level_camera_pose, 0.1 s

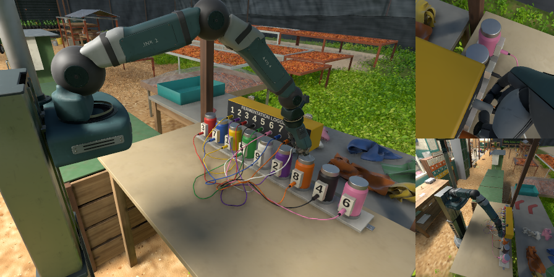R 336 470 842, 0 78 63, 48 55 -68, 3, tips 15 35 105, 18 60 108, 6 44 63. Base. Camera 1540, 0 46 89, 100 0 0
R584618461500578563548555432003t500500500i500500500m500500500 B500500500

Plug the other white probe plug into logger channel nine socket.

R584616459500578563548555432020t500483500i498517499m500499505
